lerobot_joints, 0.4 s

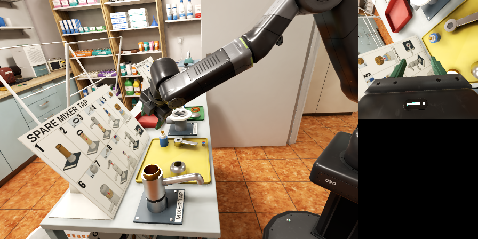R joints 40 52 65 -39 46 -30, 505 -574 1016, -1 -59 -81, -23 79 -57, 66. Torso joints 478. Camera 793 -28 1308, -55 -71 -45, -77 64 -8
{"j1.pos": 40.1, "j2.pos": 51.6, "j3.pos": 64.6, "j4.pos": -39.0, "j5.pos": 46.2, "j6.pos": -29.8, "grip.pos": 60, "t1.pos": 478.2}

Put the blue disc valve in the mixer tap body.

{"j1.pos": 42.1, "j2.pos": 51.1, "j3.pos": 68.7, "j4.pos": -45.7, "j5.pos": 40.2, "j6.pos": -42.7, "grip.pos": 60, "t1.pos": 478.2}
